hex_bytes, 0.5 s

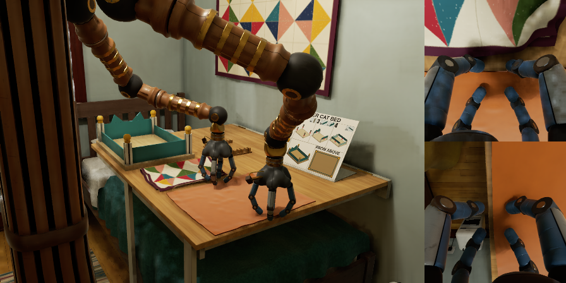R 223 617 1192, 0 100 -1, 23 1 97, 58, tips 0 -39 178, 38 0 179, 0 39 179, -38 0 179. L 30 617 1497, 0 100 0, 23 0 97, 57, tips 0 39 179, 38 0 179, 0 -38 179, -39 0 179. Base. Camera 645, 0 29 96, 100 -2 0

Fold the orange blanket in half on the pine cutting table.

807809861800800800B468008008008008008008008008008008008008007FF858800800800B49800800800800800800800800800800800800800800800
